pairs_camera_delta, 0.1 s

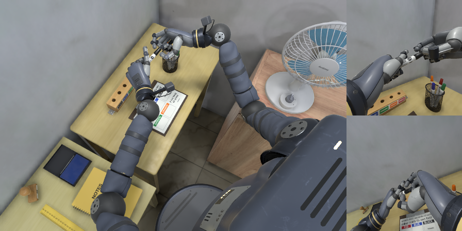R -60 -216 770, -74 66 11, -62 -74 27, 14, tips 18 27 107, 17 67 107, 7 44 72, -10 41 64, -21 39 59. L -99 -197 845, 18 -51 84, 62 72 31, 0, tips 62 -95 82, 22 -43 66, 5 -47 63, -13 -44 55, -29 -45 53. Base. Camera 869, 4 -43 -90

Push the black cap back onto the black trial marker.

R: position x=-9 y=+12 z=+2 rotation rx=-0.4 ry=-0.2 rz=-0.7 thumb thumb_x=+0 thumb_y=+0 thumb_z=-1 index index_x=+0 index_y=+0 index_z=+0 middle middle_x=+0 middle_y=+0 middle_z=+2 ring ring_x=+0 ring_y=+0 ring_z=+0 little little_x=+1 little_y=+0 little_z=+0 | L: position x=+11 y=-9 z=-2 rotation rx=-0.1 ry=-0.1 rz=+0.3 thumb thumb_x=+0 thumb_y=+2 thumb_z=+2 index index_x=+0 index_y=-3 index_z=-3 middle middle_x=+0 middle_y=-1 middle_z=-3 ring ring_x=+0 ring_y=-1 ring_z=-1 little little_x=+0 little_y=+0 little_z=+1 | base forward=+0 left=+0 turn_left=+0.0
